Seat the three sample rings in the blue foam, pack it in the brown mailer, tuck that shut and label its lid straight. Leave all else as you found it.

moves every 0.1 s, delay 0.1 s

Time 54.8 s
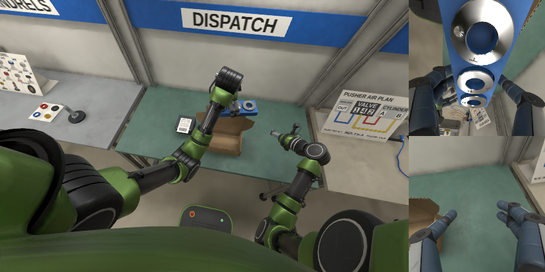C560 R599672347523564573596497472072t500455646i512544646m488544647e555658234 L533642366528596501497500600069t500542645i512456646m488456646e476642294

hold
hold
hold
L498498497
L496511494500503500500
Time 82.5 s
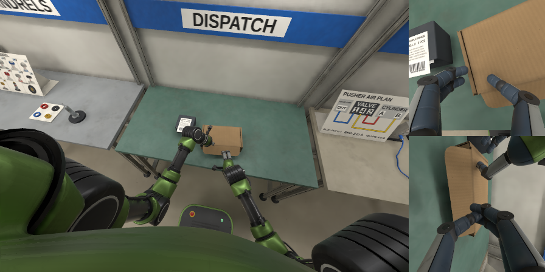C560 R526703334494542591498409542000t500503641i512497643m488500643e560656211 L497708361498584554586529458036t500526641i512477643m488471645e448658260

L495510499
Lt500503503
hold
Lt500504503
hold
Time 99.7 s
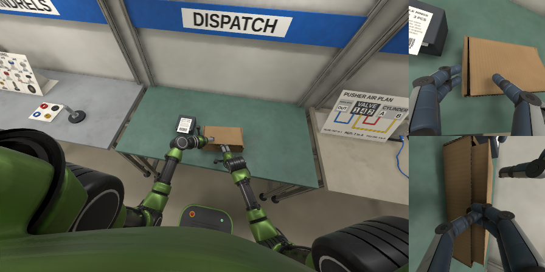C560 R525710347483542589492409542000t500500641i512499644m488497642e555658222 L498703359526576559597479485054t500537645i512465647m488465647e443658246

R500489504
R500489505
R500489505
hold
R500495502
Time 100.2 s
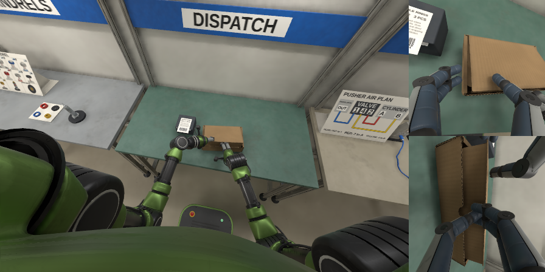C560 R525706349483543589492410542000t500500641i512499644m488496642e555658223 L498703359526576559597479485054t500537645i512465647m488465647e443658246

hold
hold
Lt500499501
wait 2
R500497489
R500495478 L501501499500500501500t500499500
R501492468 L501502499499501505500
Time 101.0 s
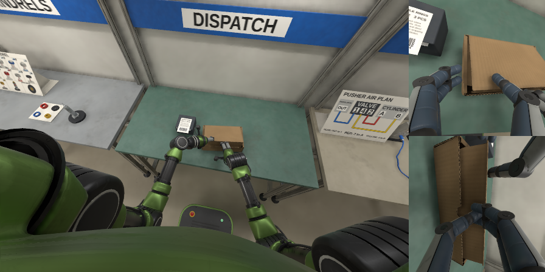C560 R525705348483542589492409542000t500501641i512499644m488497643e555658221 L498703359526576559597479485054t500536646i512465647m488465647e443658246

R503490467 L502504498498503510500t500498500i500501500m500501500
R503492476 L503506497497504515500
L504508497496505519500
L504509497496505521500i500501500
L504509498496505522500
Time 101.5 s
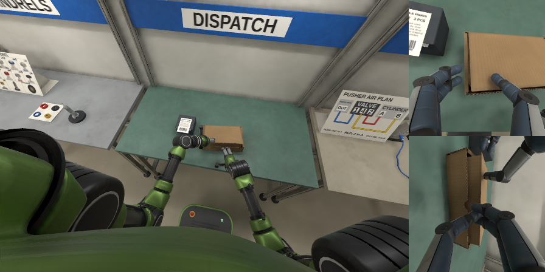C560 R526703338483542589492409542000t500501641i512499644m488497643e558657213 L499705359515581556598495481051t500534646i512466647m488466647e444659251

L503511498496505522500
L503511498497505522500
L503511498498505520500t500500499
R499499498 L502509498499504517500
hold
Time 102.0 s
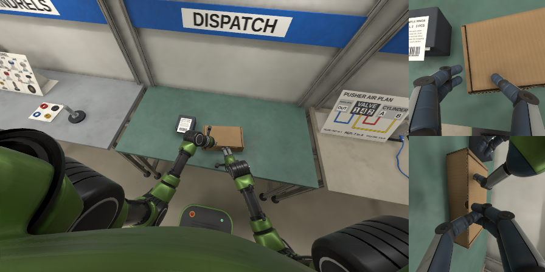C560 R526703338483542589492409542000t500501641i512499644m488497643e558657213 L500709358494585552594523474051t500534645i512466647m488466647e448658257

L499506498499501506500
Lt500501501
Lt500502502
hold
Lt500503502
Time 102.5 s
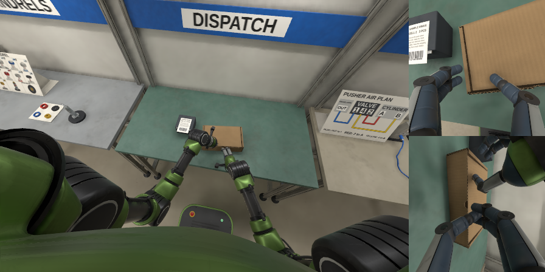C560 R526703338483542589492409542000t500501641i512499644m488497643e557657213 L501709358490585552592528472049t500532645i512466647m488466647e448658259

L497507498500500502500t500504502
hold
R499499498 Lt500505502
hold
R499499498 L496507499t500506501
hold
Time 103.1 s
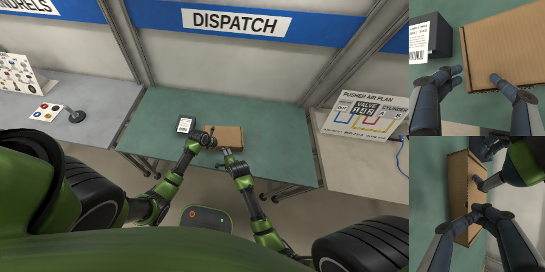C560 R526703338483542589492409542000t500501641i512499644m488497643e558657213 L501709358490584553592528472049t500532646i512466647m488466647e448658259

Lt500507501
hold
hold
R483503498503501503500t500518488i500484490m500487492 L498494498t500507501
R466506497506502506500t500515491i500486492m500489494 L496481499499500501500
R447509497508502508500t500509495i500492495m500495497 L486467503500498498500
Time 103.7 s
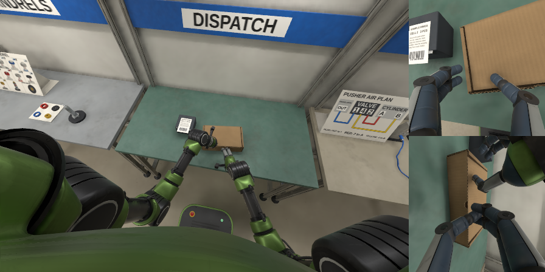C560 R524703337483541590493409540000t500500641i512499644m488497643e559657213 L500709358489585552592529472053t500536646i512466647m488466647e448658258

R436509500509503509500t500498501i500503500m500505501 L474458509502496493500t500499500
R430509504508502509500t500483504i500516502m500518503 L459462513503494490500t500496499
R428508509506502508500t500489504i500509502m500511503 L448470516503493488500t500495499
R428506516504501507500t500482504i500516502m500517503 L440477519503493488500
R430505522502501506500t500493502i500506501m500507502 L437481521503494489500
